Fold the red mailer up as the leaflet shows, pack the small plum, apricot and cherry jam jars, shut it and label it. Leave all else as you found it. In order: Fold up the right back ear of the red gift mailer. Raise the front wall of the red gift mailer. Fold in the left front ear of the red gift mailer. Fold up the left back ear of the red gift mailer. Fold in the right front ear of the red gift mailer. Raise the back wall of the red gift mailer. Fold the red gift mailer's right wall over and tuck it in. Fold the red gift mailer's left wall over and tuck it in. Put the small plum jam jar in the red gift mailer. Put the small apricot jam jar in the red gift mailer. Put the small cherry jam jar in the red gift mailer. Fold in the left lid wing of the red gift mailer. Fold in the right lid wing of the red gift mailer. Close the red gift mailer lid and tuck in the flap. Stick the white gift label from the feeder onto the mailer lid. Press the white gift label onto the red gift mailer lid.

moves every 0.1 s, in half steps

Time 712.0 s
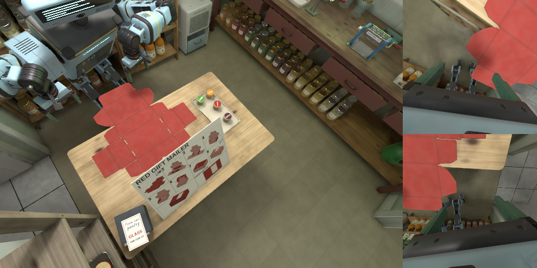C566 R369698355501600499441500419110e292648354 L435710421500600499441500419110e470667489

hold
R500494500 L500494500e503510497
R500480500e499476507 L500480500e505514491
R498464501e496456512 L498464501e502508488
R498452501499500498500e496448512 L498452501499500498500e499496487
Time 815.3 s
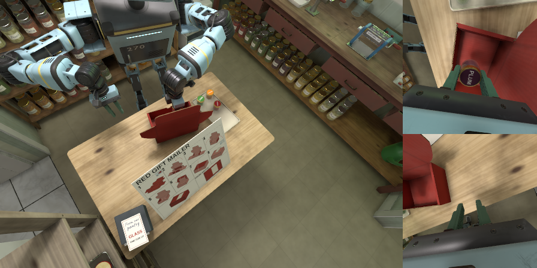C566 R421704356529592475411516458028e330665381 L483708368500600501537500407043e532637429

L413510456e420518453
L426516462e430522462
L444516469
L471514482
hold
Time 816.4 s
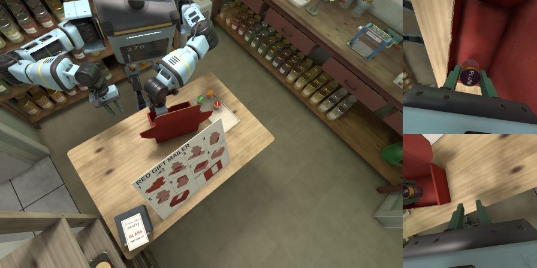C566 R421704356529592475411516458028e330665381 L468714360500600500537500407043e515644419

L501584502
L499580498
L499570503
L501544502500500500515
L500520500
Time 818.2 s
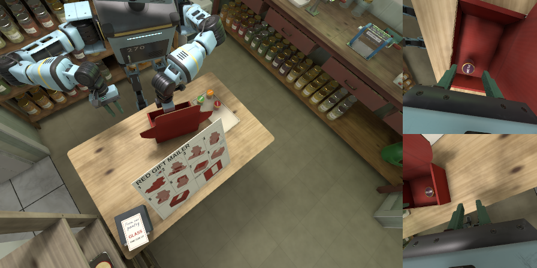C566 R421704356529592475411516458028e330666381 L475709364500600500537500407058e523640423

L597490546
L600496547
L600496547e577490559
L599496550e572492563
L596496553502498499503e570496569
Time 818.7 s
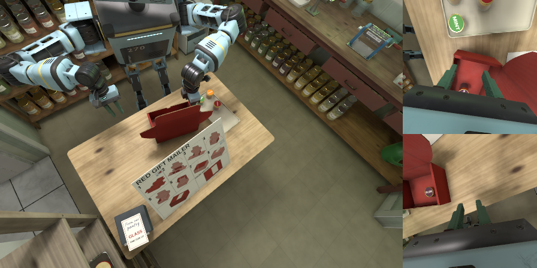C566 R421704356529592475411516458028e330666381 L503707376500600500537500407058e546637439

L589496563502492499500e566496575
L578498574500486500500e562496582
L566500585500480500500e565510588
L558500593502476499500e564526592
L556504594502476499500e561540594
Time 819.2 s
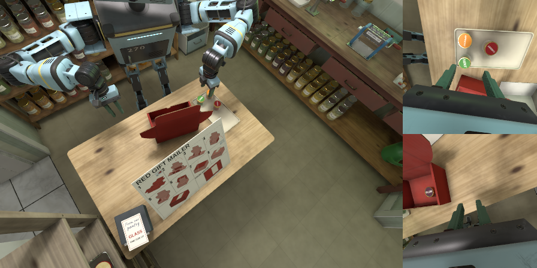C566 R421704356529592475411516458028e330666381 L525706400500600500552500415061e564639462

L551514587502478499500e552546589
L535536557502484499500e532536556
L514554524
L502540504
hold
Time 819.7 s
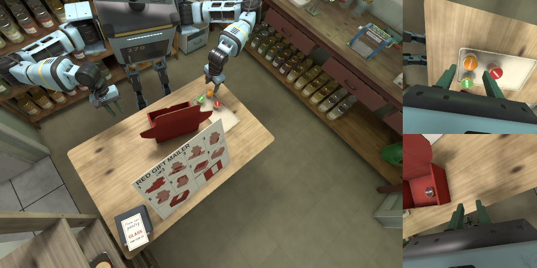C566 R421704356529592475411516458028e330666381 L532715410500600500560500420061e572648474

hold
hold
L500500500
hold
L500514500
L500536500
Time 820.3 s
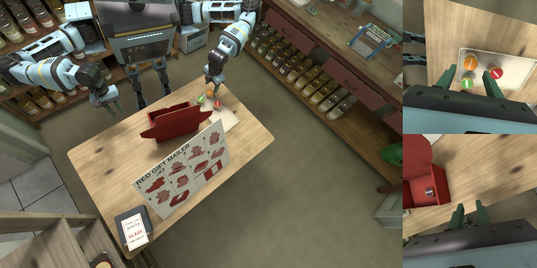C566 R421704356529592475411516458028e330666381 L532716410500600500560500420061e572649474

L501552502
L500556500
L500554500
L500550500e500512489
L500536500e499506492
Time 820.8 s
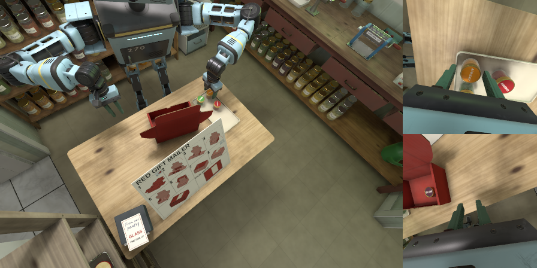C566 R421704356529592475411516458028e330666381 L532729410500600501560500420061e573654471

L500514500
hold
hold
L500502500500500500495
L500502500
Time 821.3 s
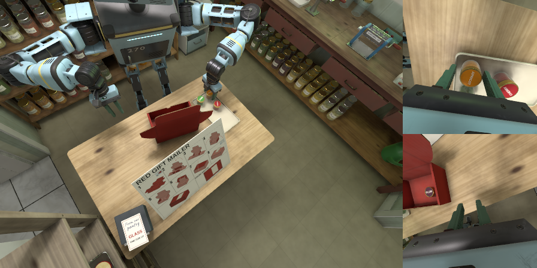C566 R421704356529592475411516458028e330667380 L532733410500600500560500420056e573654471

L500500500500500500495
hold
L500500500500500500495
hold
L500500500500500500495
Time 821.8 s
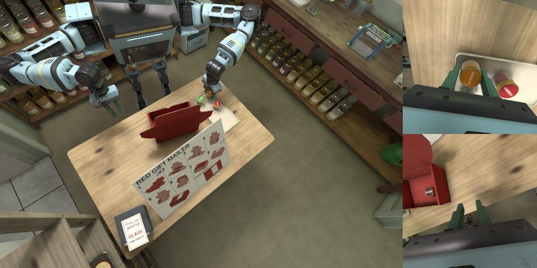C566 R421704356529592475411516458028e330667380 L532733410500600500560500420046e573654471

hold
L500500500500500500495
hold
L500500500500500500495
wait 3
L500468500
L499434498
L496410495
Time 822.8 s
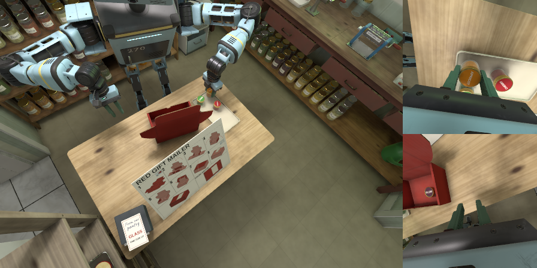C566 R421704356529592475411516458028e330667380 L532726410500600500560500420043e573652472

L489402489500502500500e488456503
L466418466500506500500
L442446444500510500500
L425476429503512501500
L420492423500514500500
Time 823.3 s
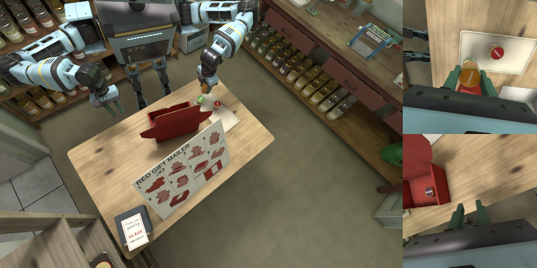C566 R421704356529592475411516458028e330666381 L520708399500600501554501416043e565642461

L420500423498514501500e440488408
L420500423498514501500e433490413
L420500423498514501500e431500416
L418502423498516501500e426506420
L418502423498514501500
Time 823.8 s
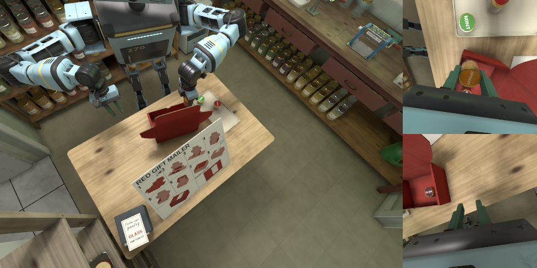C566 R421704356529592475411516458028e330666381 L497708378500600501542501409043e546641437

L421508429497510499500
L429516443497506499500
L442518459
L467512479
L491504493
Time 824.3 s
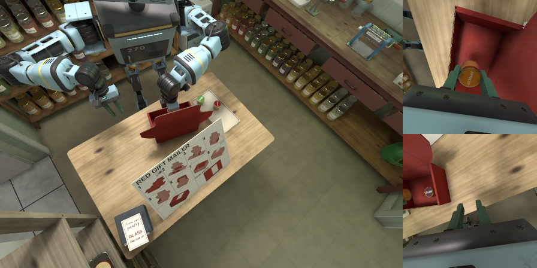C566 R421704356529592475411516458028e330666381 L480711365500600500537500407043e529646424

L502500499
hold
hold
hold
L500530500
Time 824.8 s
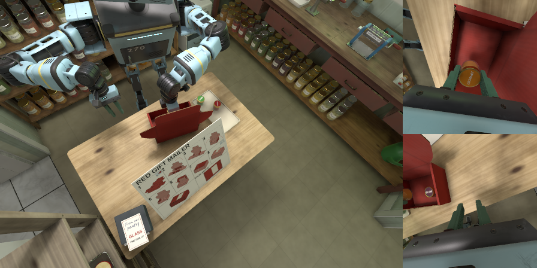C566 R421704356529592475411516458028e330666381 L480712365500600499537499407043e529646424

L500562500
L501584502e498538486
L500584500e497534488
L499568503
L499544503500500500515
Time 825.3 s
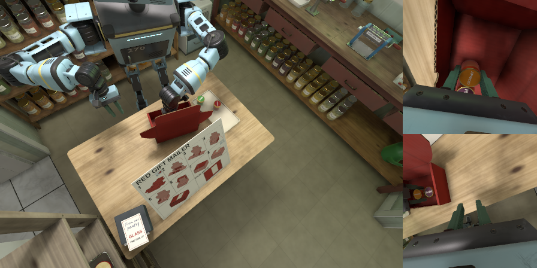C566 R421704356529592475411516458028e330667380 L480732365500600500538500407044e529655421

L500520500
hold
hold
hold
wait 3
L500470500
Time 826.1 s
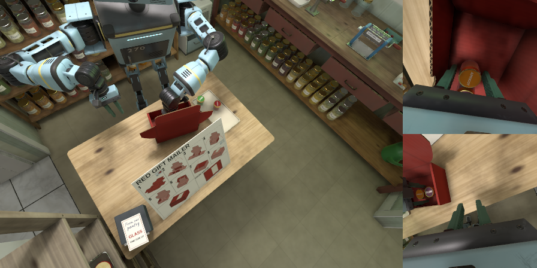C566 R421704356529592475411516458028e330666380 L480733365500600500538500407058e529656421

L500440500
L500414500
L505404502
L529414512
L555436527
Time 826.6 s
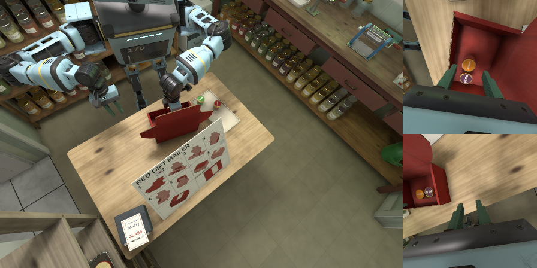C566 R421704356529592475411516458028e330666381 L484711367500600500538499407058e532646425

L577462539e562472550
L590484545e569482556
L595494547e573496561
L595496545503498501503e569504562
L595496545503494501500e561502563
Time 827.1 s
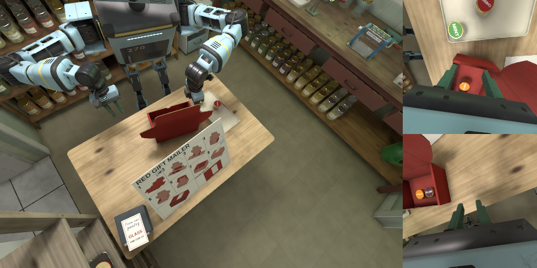C566 R421704356529592475411516458028e330666381 L509707379500600500539500408061e551643441

L596498544500488500500e556500568
L597498542500482500500
L598500537502476499500
L595508536502474499500
L587516533500474500500
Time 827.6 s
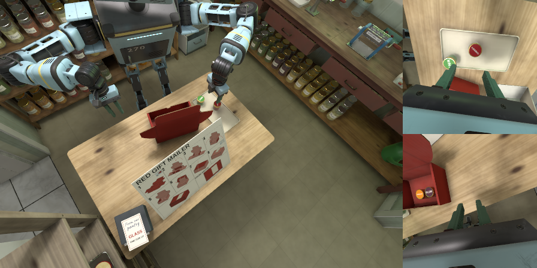C566 R421704356529592475411516458028e330666381 L536707389499600500556500417061e565645459

L557536522499484498500
L521552509
L503538501e501508497
hold
L500500500500500500500
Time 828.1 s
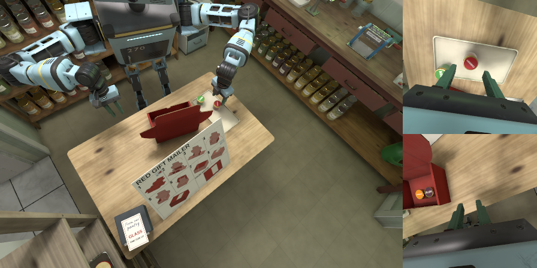C566 R421704356529592475411516458028e330666381 L541715391500600500560500420061e568649463

hold
hold
hold
L500522500500508500500
L500546500500514500500
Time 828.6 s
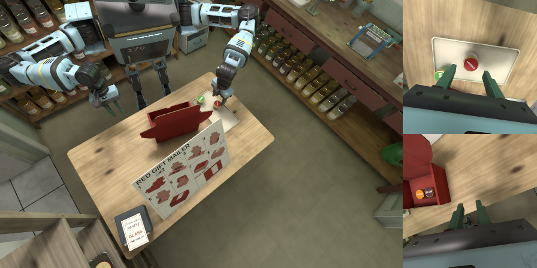C566 R421704356529592475411516458028e330666381 L541719391500600500557500418061e569650462

L502558499500512500500
L502556499500506500500
L500552500
L498546501
L500526500
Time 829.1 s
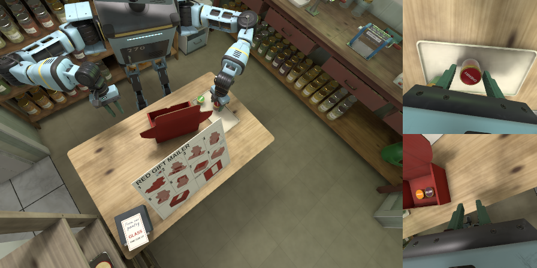C566 R421704356529592475411516458028e330666381 L541733391500600500553500415061e569656460

L501508502
L500500500
L500500500500500500495
hold
hold
